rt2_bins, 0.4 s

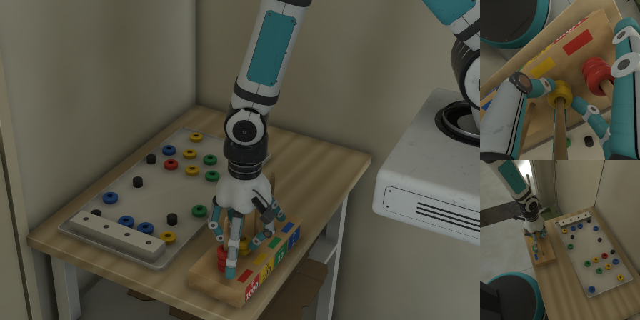R 413 143 72, 0 0 -100, 100 -4 0, 30, tips 0 -23 147, 96 -32 142, 14 19 147, -13 18 146, -97 -32 142. Base. Camera -53 1099 915, 38 -76 -53, -89 -46 3

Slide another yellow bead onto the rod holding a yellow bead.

0 128 127 157 128 128 128 192 128 123 128 131 127 126 131 132 128 125 132 128 126 127 127 128 128 128
